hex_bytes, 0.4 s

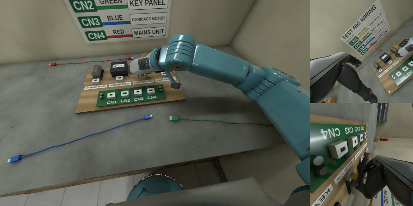R -60 292 371, -12 67 74, -99 0 -15, 0, tips 18 39 105, 19 53 108, 7 44 64. L -260 35 201, 0 100 0, 15 0 -99, 96, tips 15 12 123, 21 -106 124, 4 -106 125. Base. Camera 1140, 0 83 56, 100 0 0

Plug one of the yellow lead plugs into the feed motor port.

8247FD822800800800FFF8008008008057F27FF800800800800800800800800800000800800800800800800800800800800800800
